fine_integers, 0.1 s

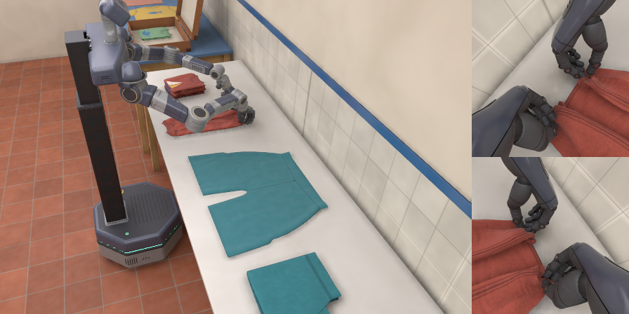R 628 -100 15, -11 5 -99, 78 62 -6, 2, tips 17 42 121, 21 58 124, 4 60 124, -13 58 122, -28 60 110. L 627 25 14, -10 -6 -99, -89 46 6, 0, tips 17 -44 120, 21 -58 124, 5 -59 123, -13 -58 122, -27 -60 109. Base. Camera -24 -1840 1226, 26 74 -62, 95 -33 1
62830,-9964,1493,-13205,-27146,59,174,1660,4239,12125,2108,5803,12429,400,6024,12394,-1272,5803,12179,-2779,6004,10963,62728,2498,1424,15786,-25771,14,0,1678,-4405,12045,2102,-5837,12399,469,-5871,12347,-1280,-5776,12162,-2745,-5992,10916,0,0,0

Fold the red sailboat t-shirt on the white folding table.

62676,-10027,1404,-13196,-27140,79,0,1660,4939,11925,2028,5202,12216,401,5830,12375,-1272,5572,12179,-2776,5792,10963,62558,2461,1355,15779,-25757,11,0,1678,-4905,11945,2093,-5322,12275,468,-5717,12352,-1280,-5576,12162,-2745,-5792,10916,16,-19,-1
